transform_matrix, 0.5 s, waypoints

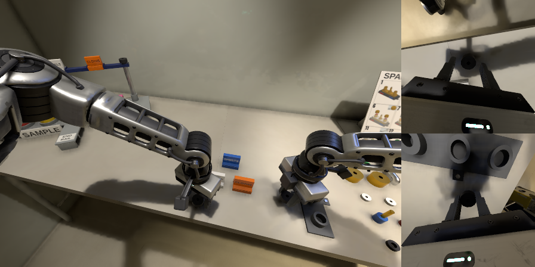R 350 -257 33, 0 0 -100, -99 -17 0, 32. L 347 7 34, 0 0 -100, 58 82 0, 56. Base. Head 0 42. Camera 124 0 488, 74 0 -67, 0 -100 0
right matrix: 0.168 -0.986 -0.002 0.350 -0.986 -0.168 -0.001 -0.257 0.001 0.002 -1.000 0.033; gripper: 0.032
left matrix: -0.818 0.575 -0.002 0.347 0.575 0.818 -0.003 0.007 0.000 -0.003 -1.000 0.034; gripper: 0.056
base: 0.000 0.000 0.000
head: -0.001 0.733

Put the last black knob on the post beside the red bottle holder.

right matrix: 0.168 -0.986 -0.002 0.350 -0.986 -0.168 -0.001 -0.257 0.000 0.002 -1.000 0.033; gripper: 0.000
left matrix: -0.819 0.574 -0.001 0.347 0.574 0.819 -0.002 0.008 0.000 -0.003 -1.000 0.019
